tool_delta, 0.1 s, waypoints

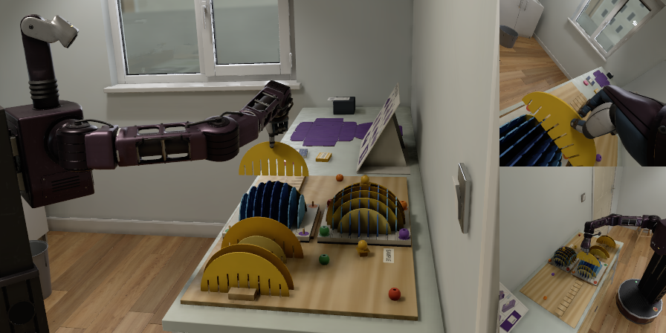R 43 437 1613, 2 99 14, -1 -14 99, 0, tips 19 32 104, 16 43 105, 5 33 54, -8 32 49, -18 32 46. Base. Camera 683, -2 30 95, 100 6 0

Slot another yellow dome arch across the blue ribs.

R500497513500499502500t501509496i500492497m500500500r500500500l500500500 B500500500
